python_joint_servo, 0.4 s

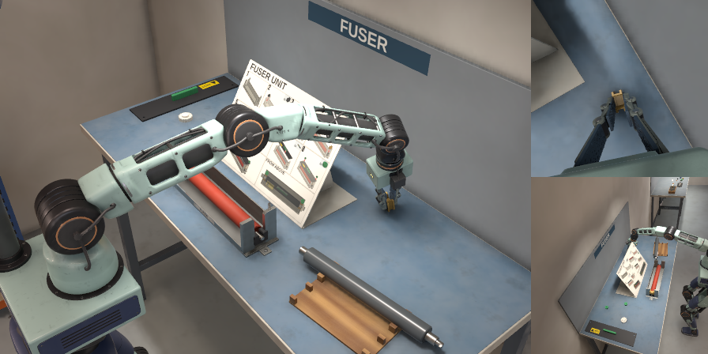R joints 8 72 -17 39 35 58 -102, 786 -107 32, 30 18 -94, 93 -28 24, 18. Torso joints 389. Base. Camera -149 -879 1013, 46 65 -61, 81 -59 -2
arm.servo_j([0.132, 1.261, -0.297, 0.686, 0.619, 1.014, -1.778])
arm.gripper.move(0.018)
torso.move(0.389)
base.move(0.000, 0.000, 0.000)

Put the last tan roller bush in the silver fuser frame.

arm.servo_j([0.105, 1.130, -0.311, 0.855, 0.617, 0.985, -1.725])
arm.gripper.move(0.009)
